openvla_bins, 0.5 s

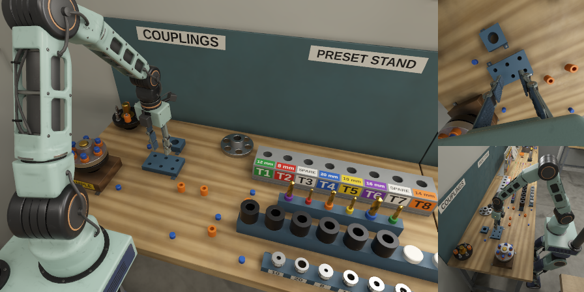R -203 2 1061, 3 72 69, 88 31 -35, 42. Base. Camera 797, -1 -75 -66

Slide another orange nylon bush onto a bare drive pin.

174 190 91 120 140 144 77 128 128 128
